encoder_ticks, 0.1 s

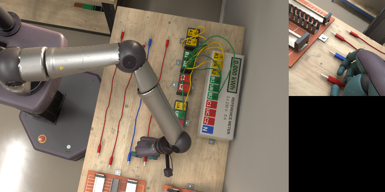R joints -21 89 -52 67 -144 -78 -30, 510 -137 4, 3 -21 -98, -99 -16 0, 10, tips 18 29 107, 17 65 108, 6 43 74, -10 40 66, -21 39 60. Torso joints 795. Base. Camera 540 -175 1435, -7 19 -98, 96 28 -2
1811,3056,1458,2807,408,1162,1704,10,18,29,107,17,65,108,6,43,74,-10,40,66,-21,39,60,795,0,0,2048

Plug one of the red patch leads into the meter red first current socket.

1814,3064,1461,2802,412,1168,1707,10,17,29,107,17,65,108,6,43,74,-10,40,66,-21,39,60,795,0,0,2048
